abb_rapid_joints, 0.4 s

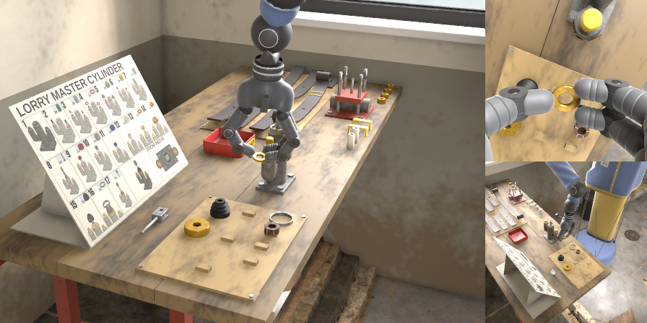R joints 111 17 -118 101 -71 12 -6, 764 -40 124, 5 -10 -99, -100 5 -5, 19, tips 0 -23 159, 15 17 160, -15 20 161. Torso joints 684. Base. Camera 775 1105 629, 2 -91 -41, -100 -3 2
MoveAbsJ [111.0,17.2,-118.2,101.1,-70.6,11.8,-6.3], vmax, fine, tool0;
g_MoveTo 18.8;
Set_thumb [0.0,-23.0,159.4];
Set_index [15.2,16.9,160.0];
Set_middle [-15.2,19.7,160.6];
Set_torso [684.2];
Set_base [0.0,0.0,0.0];

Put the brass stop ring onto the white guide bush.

MoveAbsJ [114.5,27.8,-116.9,106.6,-70.9,16.1,7.2], vmax, fine, tool0;
g_MoveTo 4.1;
Set_thumb [0.0,-19.8,157.7];
Set_index [15.2,15.3,159.2];
Set_middle [-15.2,15.7,158.6];
Set_base [0.0,-0.1,0.0];
